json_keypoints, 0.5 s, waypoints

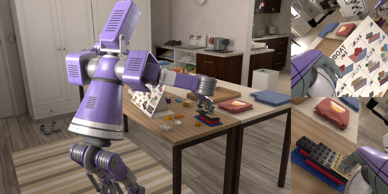R 481 -378 882, -9 8 -99, 77 -62 -12, 67, tips 16 16 107, 21 97 126, 3 98 125, -10 40 66. L 610 223 1114, 0 0 -100, -51 86 0, 46, tips 15 -17 124, 23 -78 125, 6 -78 125, -10 -41 66. Base. Camera -1073 -834 1498, 83 47 -30, 48 -88 -3
{"right": {"points": [492.0, -387.4, 1001.5, 447.9, -350.9, 887.5, 514.9, -405.0, 877.2], "thumb": [16.0, 15.8, 106.9], "index": [21.2, 96.9, 125.6], "middle": [3.2, 98.0, 124.7], "ring": [-10.0, 40.3, 66.2]}, "left": {"points": [610.1, 223.3, 1233.6, 593.6, 251.7, 1113.5, 627.3, 194.7, 1113.6], "thumb": [14.9, -16.6, 124.1], "index": [23.4, -77.6, 125.0], "middle": [5.9, -78.1, 124.8], "ring": [-10.2, -40.5, 65.9]}, "base": [0.0, 0.0, 0.000]}

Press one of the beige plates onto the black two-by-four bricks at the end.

{"right": {"points": [490.5, -387.9, 973.6, 447.2, -351.1, 859.6, 513.2, -404.3, 849.3], "thumb": [15.9, 15.8, 107.2], "index": [21.4, 96.8, 125.2], "middle": [6.3, 93.9, 126.3], "ring": [-10.0, 40.3, 66.9]}, "left": {"points": [610.2, 223.1, 1233.1, 593.6, 251.6, 1113.1, 627.4, 194.5, 1113.2], "thumb": [14.9, -16.3, 124.1], "index": [23.4, -77.7, 125.0], "ring": [-10.1, -40.5, 66.0]}, "base": [-0.1, -0.1, 0.000]}
